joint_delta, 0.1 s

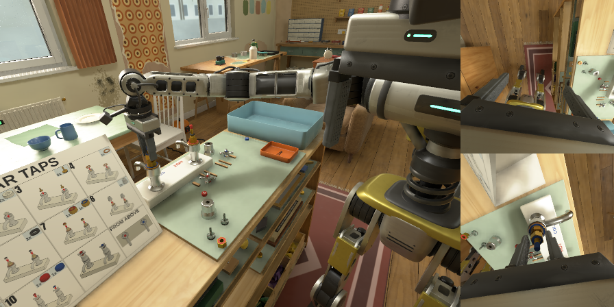R joints 74 65 -58 54 -106 100 -20, 461 -572 169, 0 0 -100, 11 -99 0, 32. L joints 131 10 -101 78 -50 96 -114, 404 -1 390, 0 0 -100, 0 -100 0, 110. Torso joints 468. Base. Camera 649 60 513, -53 -68 -50, -78 63 -4

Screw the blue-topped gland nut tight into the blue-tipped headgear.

R507498488492507498227500 B500500500
